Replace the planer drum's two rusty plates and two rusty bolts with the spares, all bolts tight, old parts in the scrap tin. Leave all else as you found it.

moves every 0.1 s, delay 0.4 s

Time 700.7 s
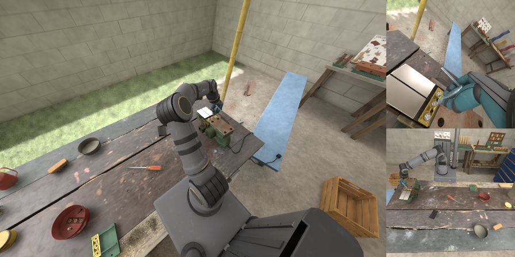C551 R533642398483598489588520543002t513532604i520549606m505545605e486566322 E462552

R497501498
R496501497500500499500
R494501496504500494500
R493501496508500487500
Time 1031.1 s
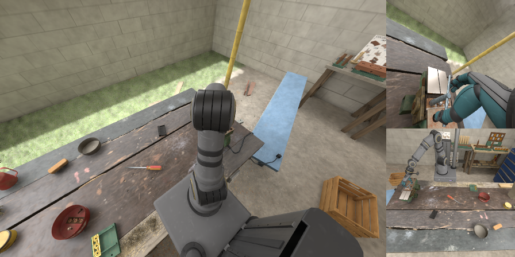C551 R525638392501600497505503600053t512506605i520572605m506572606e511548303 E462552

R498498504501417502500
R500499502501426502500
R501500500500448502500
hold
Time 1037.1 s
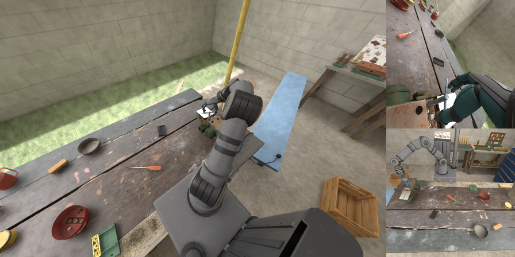C551 R524637394500600500407500538053t512506605i520572605m506572606e533560318 E462552

R501492498501555500500
R500493499501549500500
R498492500501545500500
R498493501502543499500
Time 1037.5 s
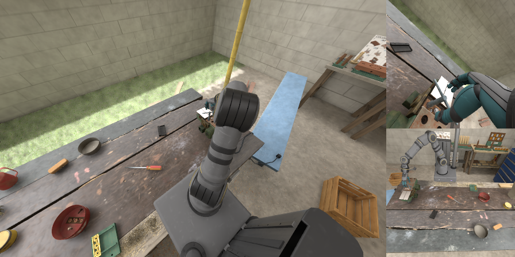C551 R525635393500600498460502592053t512506605i520572605m506572606e524550306 E462552

R498493501501543499500
R499494501501548499500
R500495501501555499500
R501497501501564498500
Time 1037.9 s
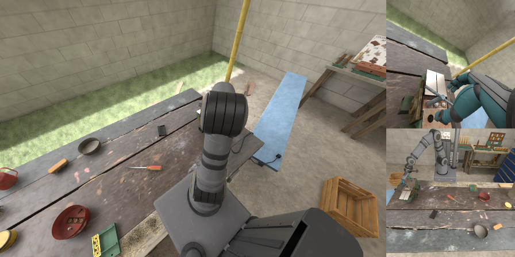C551 R525633392499600498511502599053t512506605i520572605m506572606e516547300 E462552

R500498501501573497500
R500498501501580497500
R498498501500584497500
R497499500500586498500e475543559
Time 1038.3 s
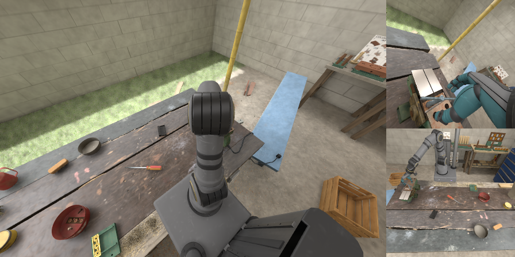C551 R525632392498600498557503582053t512506605i520572605m506572606e509547300 E462552

R495500500499586498500
R494503499499577499500
R495507499498553500500
R496512499
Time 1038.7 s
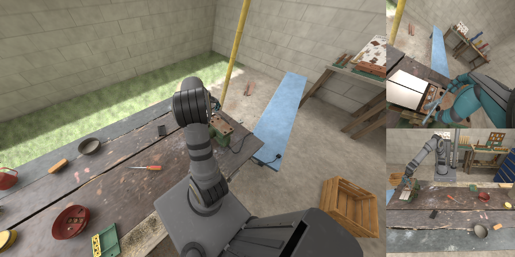C551 R525631392499600501599501515053t512506605i520572605m506572606e499553311 E462552

R498516499498512501500
R499517499
R499513500
hold
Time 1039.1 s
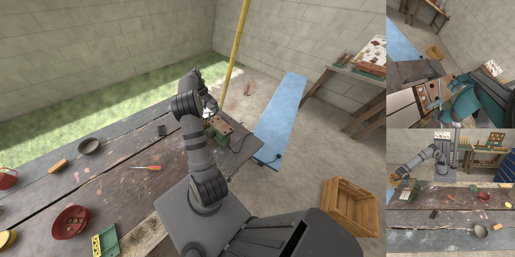C551 R524632392501600501583500444053t512506605i520572605m506572606e495567327 E462552

hold
hold
hold
R501499500500476500500
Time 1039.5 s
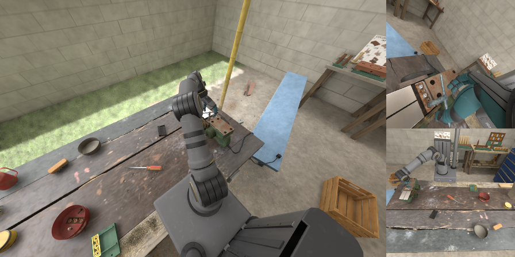C551 R524636392500600500579500439053t512506605i520572605m506572606e496570330 E462552

R502499500500451500500
R502499500500429500500
R502499499500419500500
R501500499500415500500
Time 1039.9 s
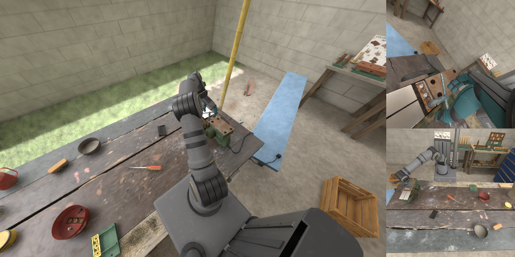C551 R524637392500600499579500439053t512506605i520572605m506572606e496571331 E462552

R500500500500414500500
R499501500500418500500
R499501500500424500500
R499500500500432500500
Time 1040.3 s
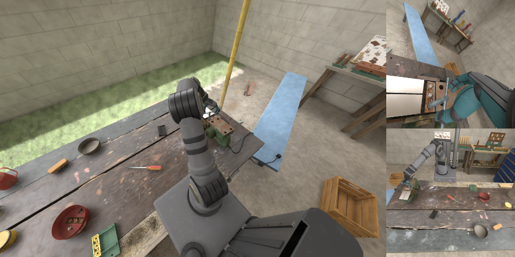C551 R525637392500600500600500502053t512506605i520572605m506572606e495560320 E462552

R500499501501442500500
R501498502502450500500
R502497503502456500500
R503497503502458500500
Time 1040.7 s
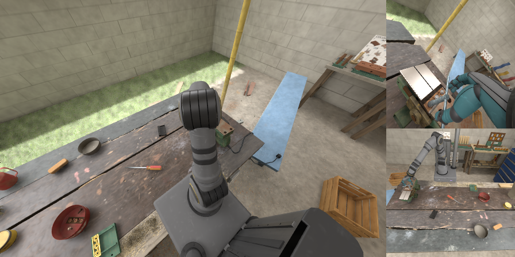C551 R525637392500600498565502576053t512506605i520572605m506572606e504550306 E462552

R502497503501455500500
R501497504501452501500
R500497504502448502500e544511509
R499497505502439502500e549518516
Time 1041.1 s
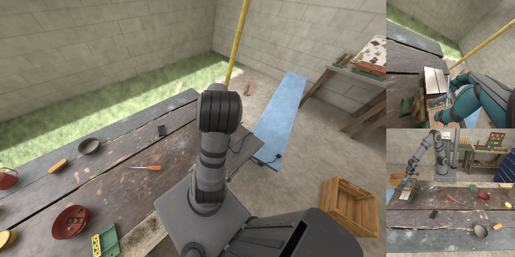C551 R525638392500600498517502598053t512506605i520572605m506572606e513548302 E462552

R498497505502429503500e553528525
R498497504501421502500
R499497503501419502500
R501499501500437502500
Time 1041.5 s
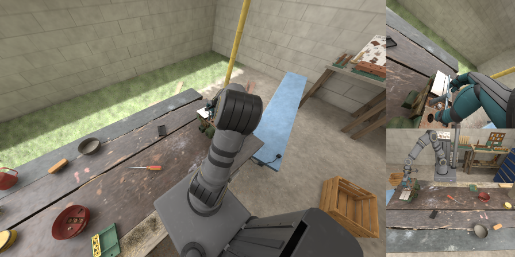C551 R525638393502600498469503595053t512506605i520572605m506572606e524549303 E462552

R502500500500464502500
R501499500500504501500
R501497499500540500500
R501494499500566500500
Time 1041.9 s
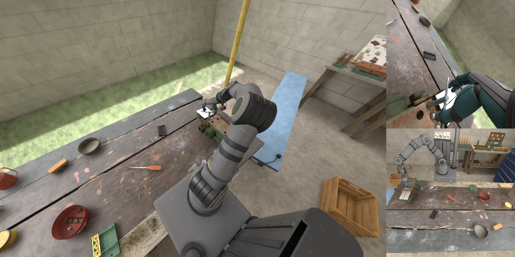C551 R524637394501600500410501544053t512506605i520572605m506572606e538558312 E462552

R502492497500578500500
R503492497500575500500
R502492497501567500500
R502492498501559500500
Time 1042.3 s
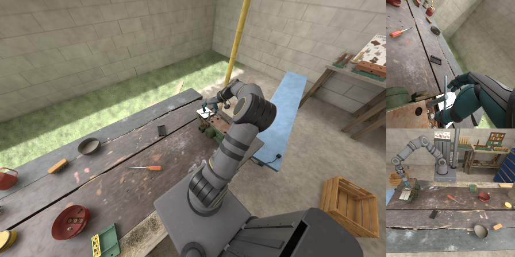C551 R524636394500600500411500545053t512506605i520572605m506572606e540561315 E462552

R501492499501553500500
R499492500501549500500
R498492500501546500500
R498492500501545499500e472497497
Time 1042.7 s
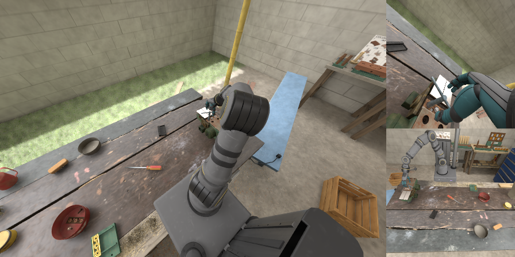C551 R525634393500600498467502594053t512506605i520572605m506572606e528550303 E462552

R499494500501550499500e472500504
R500495501501558498500
R500496501501567497500
R500496502501575496500
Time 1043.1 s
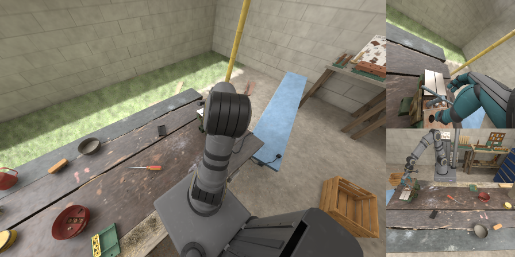C551 R525633392499600498518502598053t512506605i520572605m506572606e517547299 E462552

R500496502501581496500
R499497501500584496500
R497499500500586497500
R495500500499586498500
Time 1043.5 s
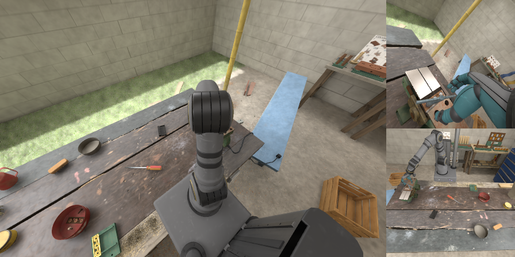C551 R525632392497600498570503571053t512506605i520572605m506572606e509548302 E462552

R494503500499577499500
R495507499498553499500
R497512499498529500500
R498516499
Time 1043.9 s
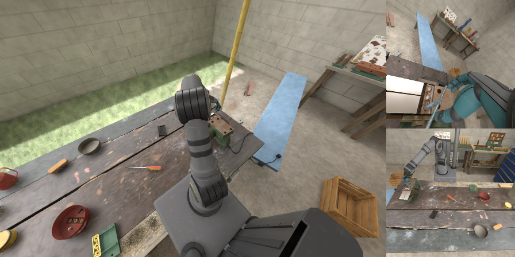C551 R525631392499600501600501492053t512506605i520572605m506572606e500556315 E462552

R500516499499495500500
R501512500500470500500
R502506500500445500500
R502502499500427500500
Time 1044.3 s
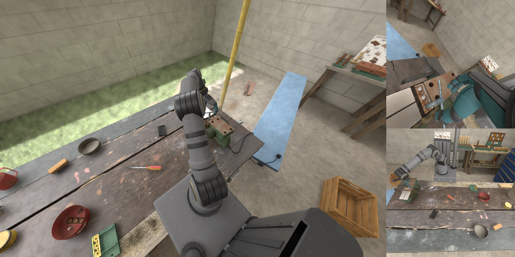C551 R524633392500600500580500441053t512506605i520572605m506572606e497568329 E462552

R501500499499418500500
R501500499499414500500
R500500500499415500500
R499500500500420500500
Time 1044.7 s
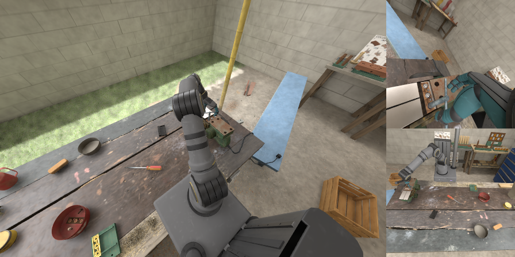C551 R525637392500600500594500467053t512506605i520572605m506572606e496565326 E462552

R499500500500426500500
R499499500501435500500
R501498501501445500500
R502498502502452500500
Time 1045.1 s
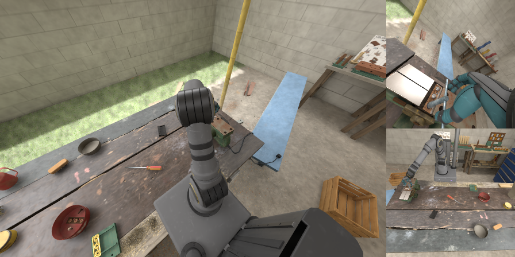C551 R525637393499600499586501550053t512506605i520572605m506572606e501553311 E462552

R503498503502457500500
R503498503502456500500
R502497504502454500500
R500497504502450501500
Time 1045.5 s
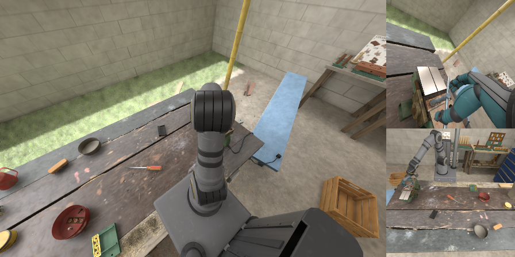C551 R525637392499600498536502593053t512506605i520572605m506572606e510548302 E462552

R499497505502444501500e549515510
R498496505501434502500
R498496505501424502500
R499496504501418502500
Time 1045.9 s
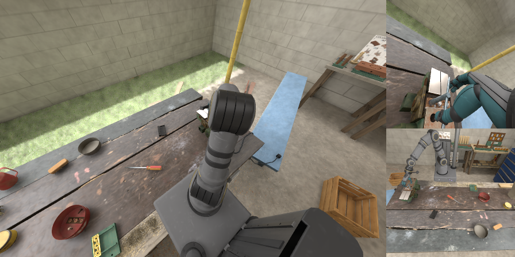C551 R525638392501600498491502600053t512506605i520572605m506572606e520548302 E462552

R500498502501424502500
R502500500500446502500
hold
hold
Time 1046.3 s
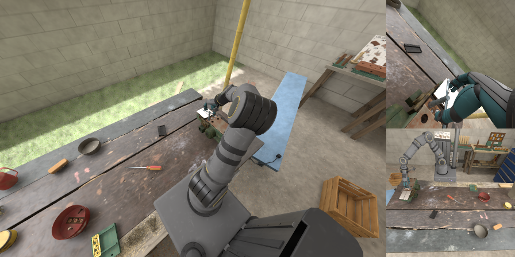C551 R524637394502600499430502572053t512506605i520572605m506572606e534554307 E462552

hold
hold
hold
R500498501500525500500
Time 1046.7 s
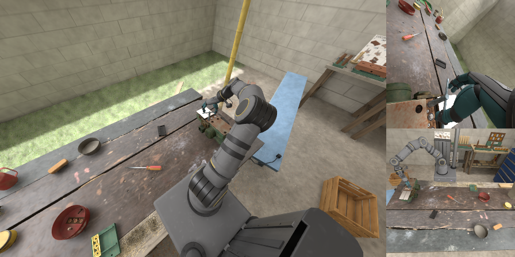C551 R525637394500600500403500524053t512506605i520572605m506572606e543564317 E462552

R500497500501550500500
R501494499500571500500
R502492497500579500500
R503492497500575500500
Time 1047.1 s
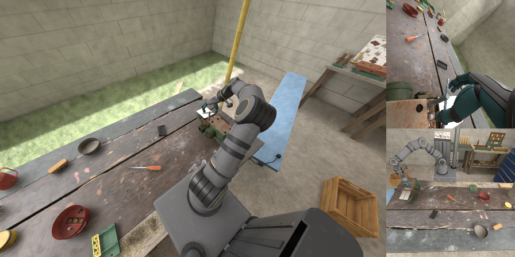C551 R525637394500600499402500522053t512506605i520572605m506572606e544565318 E462552

R502492497501567499500
R502492498501559499500
R500492499501552499500
R499491500502548500500
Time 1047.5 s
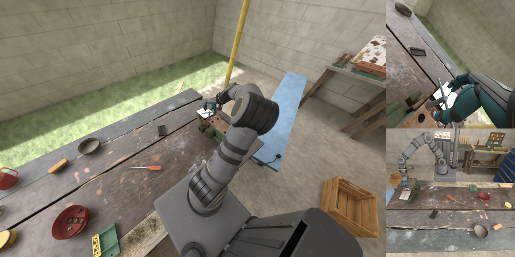C551 R525635394500600499438501578053t512506605i520572605m506572606e536555308 E462552

R498491500502545500500
R498492500502545500500e472498497
R499494500501551499500e473501504
R499495501501559498500
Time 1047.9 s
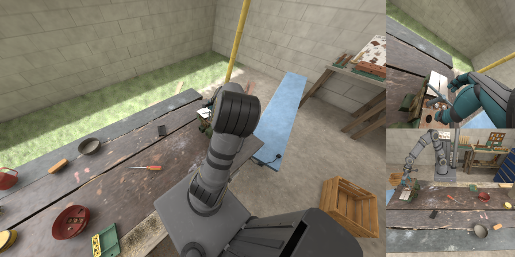C551 R526634393500600498496502600053t512506605i520572605m506572606e522548301 E462552

R500496501500568497500
R501496502501576497500
R500497501501581497500
R498498501500584497500
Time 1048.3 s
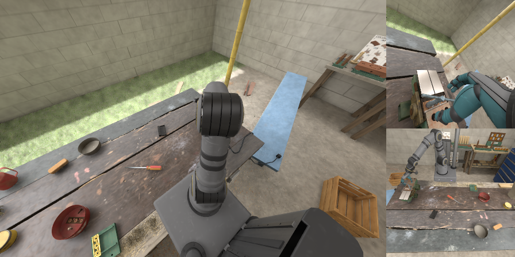C551 R525632392498600498543503590053t512506605i520572605m506572606e513547299 E462552

R497499500499586497500
R495500500498586498500
R495503500498575499500
R495507499498551499500
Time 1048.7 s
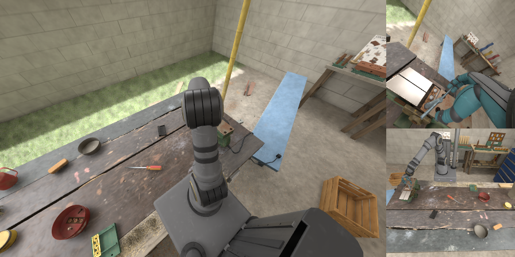C551 R525631392498600500594502534053t512506605i520572605m506572606e505550307 E462552

R497512499
R498516499
R500516500499492500500
R501512500500466500500
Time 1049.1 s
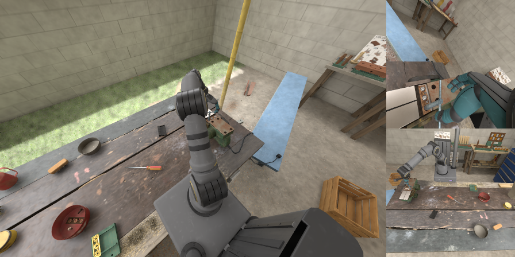C551 R525631392500600501588501452053t512506605i520572605m506572606e499563324 E462552

R502506499500442500500
R502502499500425500500
R501500499499418500500
R501500500499414500500
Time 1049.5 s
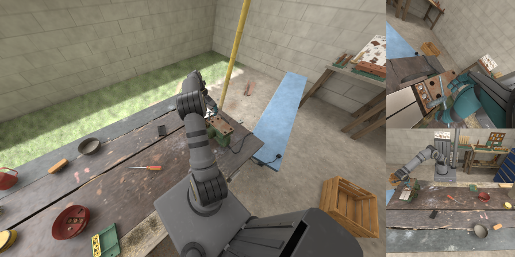C551 R524636392500600500582500442053t512506605i520572605m506572606e499569330 E462552

R499500500500416500500
R499500500500421500500
R499500499500427500500
R500499500501436500500
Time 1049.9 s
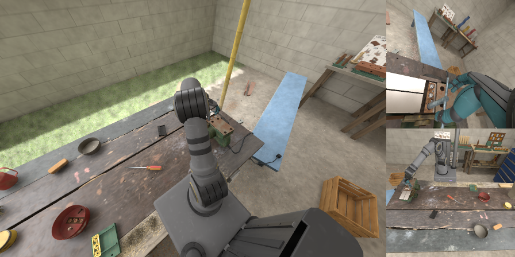C551 R525637393500600500599500511053t512506605i520572605m506572606e499558318 E462552

R501498501501445500500
R502498502502453500500
R502498503502457499500
R502498504502456500500
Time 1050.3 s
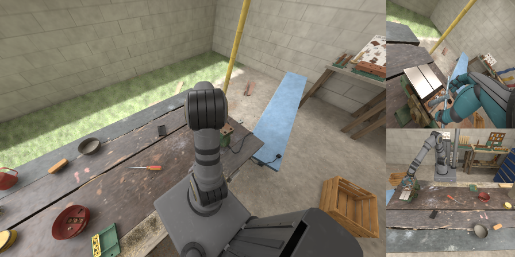C551 R525637392499600498560502580053t512506605i520572605m506572606e507549305 E462552

R501497504501453500500
R501497504501449501500e548510505
R499496505502443502500
R498496505502433502500
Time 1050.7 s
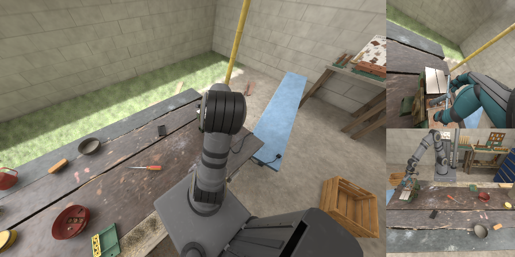C551 R525637392500600498513502599053t512506605i520572605m506572606e515548301 E462552

R498496505502424503500
R499497503501418502500
R500498502501426502500
R501499500500449502500
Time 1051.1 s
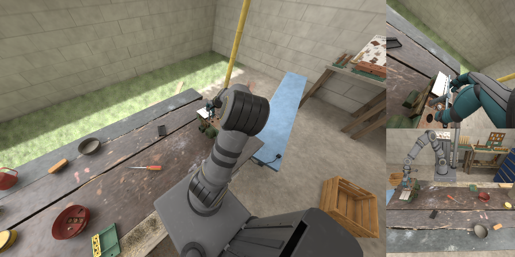C551 R525638393502600498461503592053t512506605i520572605m506572606e527550303 E462552

R501500500500483501500
R501499499500523500500
R501496499500554500500
R502493498500574500500
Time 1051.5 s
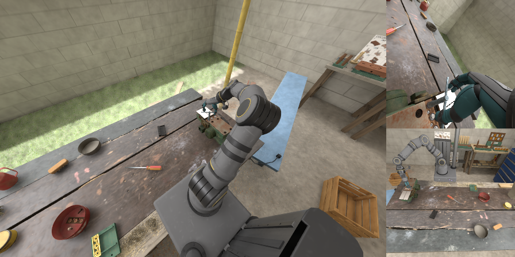C551 R524637394501600500407501537053t512506605i520572605m506572606e542561313 E462552

R503492497500578500500
R503492497500572500500
R502492498501564500500
R501492498501557500500
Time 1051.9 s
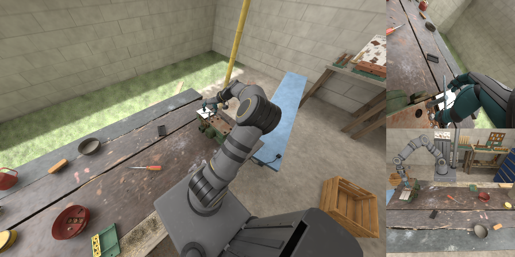C551 R524636394501600500416501554053t512506605i520572605m506572606e542561312 E462552

R500491499501552500500
R499491500502548500500
R498491501502545499500
R498493501501547499500e473499501
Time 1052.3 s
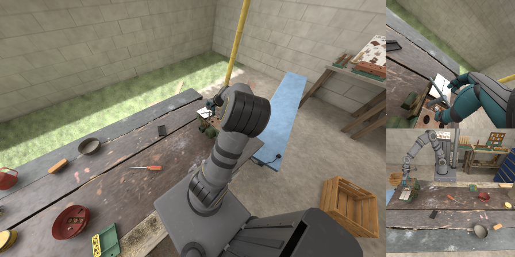C551 R525634393500600498475502597053t512506605i520572605m506572606e527550302 E462552

R499494501501554498500e474503509
R500496501501563498500
R501496501501572497500
R501497501501579497500
